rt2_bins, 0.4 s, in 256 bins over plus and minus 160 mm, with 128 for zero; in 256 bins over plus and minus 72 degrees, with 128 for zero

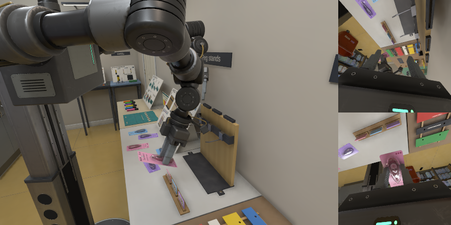R 424 -217 207, -40 -9 -91, 23 -97 0, 31. L 548 -1 346, -15 -43 -89, 95 -32 0, 72. Base. Camera 448 -710 543, 0 94 -34, 100 -2 -5

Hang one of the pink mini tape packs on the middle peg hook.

0 155 143 160 126 141 73 193 110 116 158 106 133 172 89 128 128 128
